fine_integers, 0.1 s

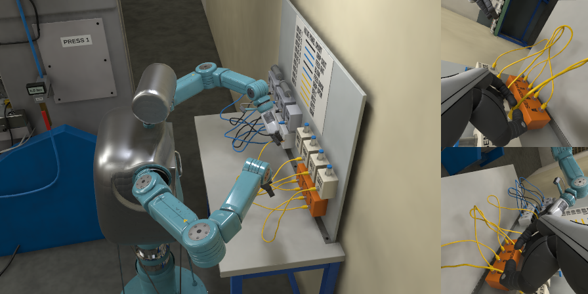R 448 -187 260, 47 0 -88, 0 100 0, 12, tips 17 28 106, 18 66 107, 6 43 74. L 547 94 237, 40 3 -92, -6 100 1, 3, tips 18 -34 107, 19 -57 108, 7 -45 62. Base. Camera 157 -1201 1245, 10 79 -61, 99 -14 -2
44814,-18734,26036,6,26564,-9,1157,1721,2811,10637,1769,6589,10714,644,4345,7412,54662,9434,23687,-758,27286,318,264,1786,-3361,10710,1876,-5712,10810,660,-4538,6219,0,0,0

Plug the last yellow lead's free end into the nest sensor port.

44820,-18718,26025,0,26568,-4,1158,1751,2768,10618,1765,6599,10720,593,4347,7420,57079,9479,21681,533,27386,-56,0,1958,-5178,9569,2203,-4026,9709,663,-4540,6210,23,-2,2
